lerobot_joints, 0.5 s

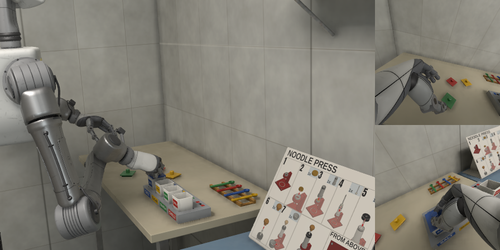R joints 8 19 -60 121 -31 -79 125, 489 -11 95, 45 59 -67, 75 -66 -8, 4, tips 16 35 133, 18 63 135, 7 48 67, -11 46 60. L joints -38 71 -7 135 7 -20 108, 406 366 160, 28 -65 -70, -92 -40 0, 63, tips 12 -11 134, 24 -91 136, 7 -90 135, -11 -91 131. Torso joints 792. Base. Camera -57 -1558 612, 39 89 -21, 91 -41 -6
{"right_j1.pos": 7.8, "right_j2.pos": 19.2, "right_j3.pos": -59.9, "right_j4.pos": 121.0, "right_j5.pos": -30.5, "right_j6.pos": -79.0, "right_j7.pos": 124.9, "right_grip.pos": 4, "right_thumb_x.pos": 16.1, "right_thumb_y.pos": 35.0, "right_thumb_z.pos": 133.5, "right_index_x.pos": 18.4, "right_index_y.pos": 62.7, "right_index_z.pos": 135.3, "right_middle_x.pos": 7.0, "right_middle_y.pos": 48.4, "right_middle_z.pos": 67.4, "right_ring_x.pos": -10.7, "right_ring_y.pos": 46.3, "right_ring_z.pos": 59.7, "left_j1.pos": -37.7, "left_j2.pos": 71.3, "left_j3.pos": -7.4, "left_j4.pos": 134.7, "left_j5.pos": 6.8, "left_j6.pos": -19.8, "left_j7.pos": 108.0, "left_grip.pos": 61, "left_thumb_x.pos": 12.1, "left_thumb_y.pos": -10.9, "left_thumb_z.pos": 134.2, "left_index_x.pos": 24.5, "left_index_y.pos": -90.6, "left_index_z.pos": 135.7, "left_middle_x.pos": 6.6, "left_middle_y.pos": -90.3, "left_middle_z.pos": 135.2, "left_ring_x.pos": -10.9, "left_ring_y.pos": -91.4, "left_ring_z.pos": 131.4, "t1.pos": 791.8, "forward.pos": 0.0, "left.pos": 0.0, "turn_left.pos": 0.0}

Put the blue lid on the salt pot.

{"right_j1.pos": 7.5, "right_j2.pos": 19.2, "right_j3.pos": -59.9, "right_j4.pos": 120.5, "right_j5.pos": -30.7, "right_j6.pos": -78.4, "right_j7.pos": 125.2, "right_grip.pos": 9, "right_thumb_x.pos": 15.7, "right_thumb_y.pos": 30.9, "right_thumb_z.pos": 133.7, "right_index_x.pos": 18.4, "right_index_y.pos": 66.2, "right_index_z.pos": 135.2, "right_middle_x.pos": 6.9, "right_middle_y.pos": 48.4, "right_middle_z.pos": 67.8, "right_ring_x.pos": -10.7, "right_ring_y.pos": 46.1, "right_ring_z.pos": 60.1, "left_j1.pos": -37.7, "left_j2.pos": 71.3, "left_j3.pos": -7.5, "left_j4.pos": 134.7, "left_j5.pos": 6.8, "left_j6.pos": -19.8, "left_j7.pos": 108.0, "left_grip.pos": 61, "left_thumb_x.pos": 11.9, "left_thumb_y.pos": -11.1, "left_thumb_z.pos": 134.2, "left_index_x.pos": 24.4, "left_index_y.pos": -90.5, "left_index_z.pos": 135.7, "left_middle_x.pos": 6.6, "left_middle_y.pos": -90.1, "left_middle_z.pos": 135.2, "left_ring_x.pos": -10.9, "left_ring_y.pos": -91.2, "left_ring_z.pos": 131.5, "t1.pos": 791.8, "forward.pos": -0.1, "left.pos": 0.1, "turn_left.pos": 0.0}
